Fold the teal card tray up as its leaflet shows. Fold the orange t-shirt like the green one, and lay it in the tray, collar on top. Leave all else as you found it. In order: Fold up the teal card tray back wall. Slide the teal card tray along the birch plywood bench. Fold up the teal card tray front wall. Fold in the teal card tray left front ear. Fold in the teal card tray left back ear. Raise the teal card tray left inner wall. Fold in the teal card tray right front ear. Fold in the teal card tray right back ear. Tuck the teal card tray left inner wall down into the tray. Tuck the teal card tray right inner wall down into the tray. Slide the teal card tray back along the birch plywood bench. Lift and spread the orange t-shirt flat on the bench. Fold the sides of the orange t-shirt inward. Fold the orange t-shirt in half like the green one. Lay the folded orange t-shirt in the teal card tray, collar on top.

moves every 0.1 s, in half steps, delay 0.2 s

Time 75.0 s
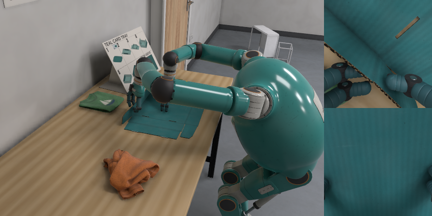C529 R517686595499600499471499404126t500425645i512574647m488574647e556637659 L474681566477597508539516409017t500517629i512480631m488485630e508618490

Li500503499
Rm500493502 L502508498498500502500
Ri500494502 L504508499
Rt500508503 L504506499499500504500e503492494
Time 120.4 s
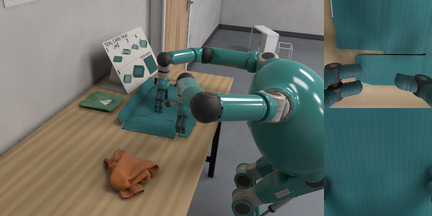C529 R509687592499600499472499404126t500425645i512574647m488574647e566637642 L532683530504599511528488595037t500528630i512474630m488474630e538613451

L498496502498500500500e499490506
L497496504
Rm500499500 L499496504498500500500
Ri500498502 L500496502
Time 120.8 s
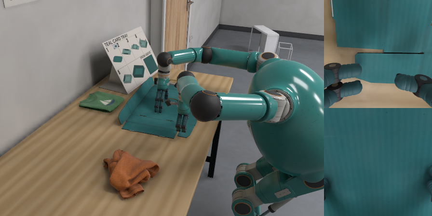C529 R509687592499600499472499404126t500425645i512574646m488574647e566637642 L532682531504599510528489595037t500528630i512474630m488474630e538612452

Rt500505502 L500496502498500502500
Rm500499500 L500496502
hold
L498498502
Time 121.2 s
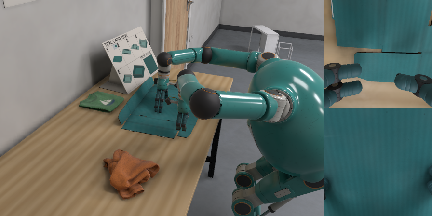C529 R509687592499600499472499404126t500425646i512574646m488574646e566637642 L532681531503600509528491595037t500528630i512474630m488474630e538611453

Ri500497501
hold
hold
R500518498
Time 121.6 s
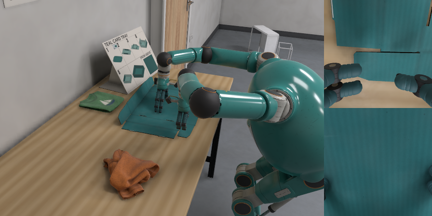C529 R509687592500600499472499404126t500425646i512574647m488574646e566637642 L532680532503600509529491595037t500528630i512474630m488474630e538611453

R500514498m500498501
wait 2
B497500500
B486500500
Rt500506502 B471500500
B457500499
